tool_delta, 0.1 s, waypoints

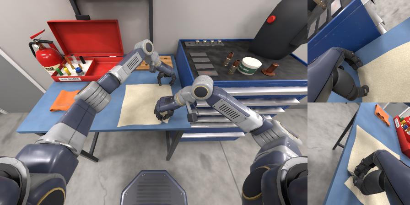R 45 476 278, -2 100 0, -99 -2 15, 0, tips 16 42 122, 22 56 125, 5 56 125, -11 43 56, -22 42 51. L 71 462 503, 0 100 0, -99 0 -11, 46, tips 15 -16 124, 24 -77 126, 6 -77 126, -10 -40 66, -21 -39 60. Base. Head 0 52. Camera 1340, 0 79 61, 100 0 0

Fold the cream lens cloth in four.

R500500502500500500501t503522490i498487495m500488494r500500500l501500501 L500500503500500499499t500499500i500500500m500501500r500500500l499500500 B500499500 E499500
